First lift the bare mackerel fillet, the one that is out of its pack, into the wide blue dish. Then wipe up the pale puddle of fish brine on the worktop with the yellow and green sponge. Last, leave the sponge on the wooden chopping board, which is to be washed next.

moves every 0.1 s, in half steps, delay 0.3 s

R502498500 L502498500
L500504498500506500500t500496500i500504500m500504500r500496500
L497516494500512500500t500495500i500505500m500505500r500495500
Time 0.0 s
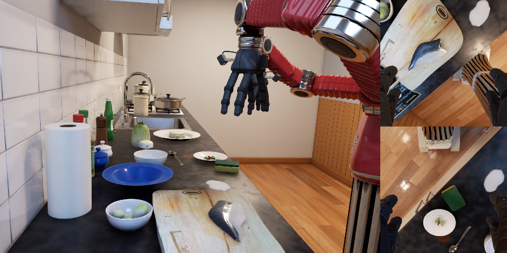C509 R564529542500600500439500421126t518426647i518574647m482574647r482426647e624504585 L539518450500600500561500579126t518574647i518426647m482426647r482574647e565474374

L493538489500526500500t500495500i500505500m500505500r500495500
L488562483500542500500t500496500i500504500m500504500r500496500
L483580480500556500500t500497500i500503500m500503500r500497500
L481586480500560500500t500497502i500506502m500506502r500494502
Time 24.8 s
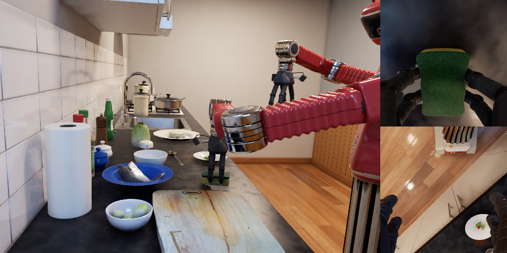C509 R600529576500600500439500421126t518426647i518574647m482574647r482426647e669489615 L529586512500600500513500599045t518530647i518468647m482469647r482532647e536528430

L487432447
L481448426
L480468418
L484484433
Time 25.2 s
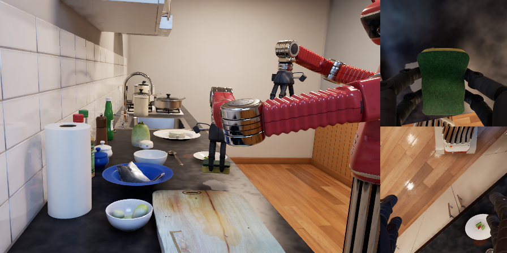C509 R600529576500600500439500421126t518426647i518574647m482574647r482426647e669489615 L528573508500600500513500599045t518530647i518468647m482469647r482532647e535522426

L491490457
L496494480
hold
hold
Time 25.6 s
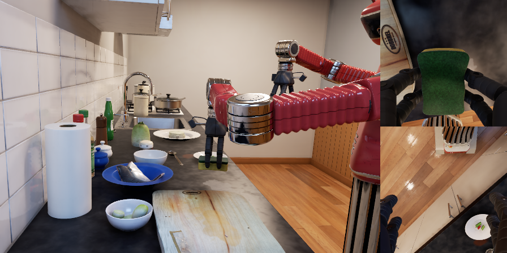C509 R600529576500600500439500421126t518426647i518574647m482574647r482426647e669489615 L524568494500600500513500599045t518530647i518468647m482469647r482532647e536520414

hold
L499498488
L495498472
L488500449
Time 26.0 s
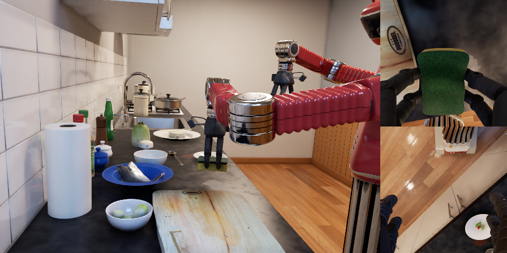C509 R600529576500600500439500421126t518426647i518574647m482574647r482426647e669489615 L524568494500600500513500599045t518530647i518468647m482469647r482532647e537519413

L483502426
L479502408
L476502400
L473502396
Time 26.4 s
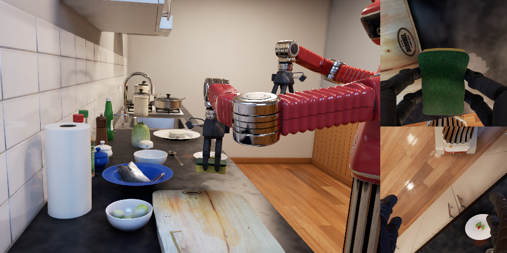C509 R600529576500600500439500421126t518426647i518574647m482574647r482426647e669489615 L521569482500600500513500599045t518530647i518468647m482469647r482532647e539518404

L473504396
L474510402
L477518410
L485532439
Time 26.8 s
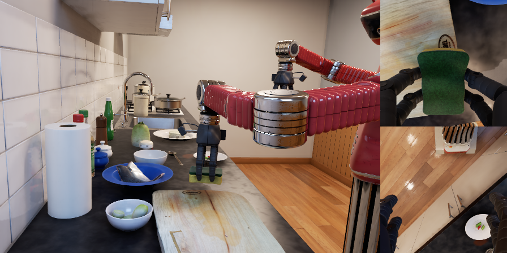C509 R600529576500600500439500421126t518426647i518574647m482574647r482426647e669489615 L516570464500600500513500599045t518530647i518468647m482469647r482532647e547514388

L492544465
L498542486
L499530494
L500514498
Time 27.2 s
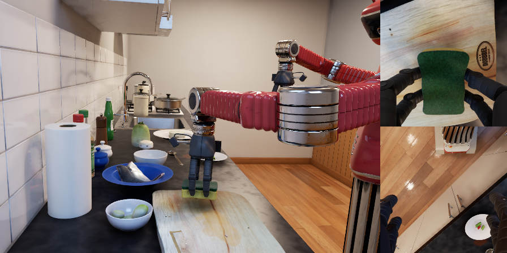C509 R600529576500600500439500421126t518426647i518574647m482574647r482426647e669489615 L512577450500600500513500599045t518530647i518468647m482469647r482532647e553512379

hold
hold
hold
L502498500
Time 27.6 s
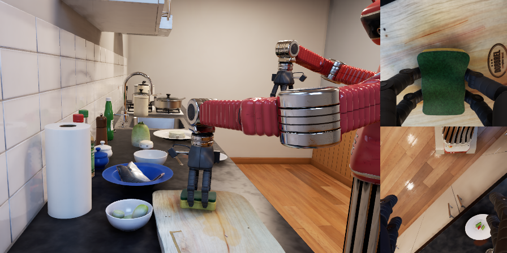C509 R600529576500600500439500421126t518426647i518574647m482574647r482426647e669489615 L512581449500600500513500599045t518530647i518468647m482469647r482532647e553513379

hold
L502500502
hold
hold
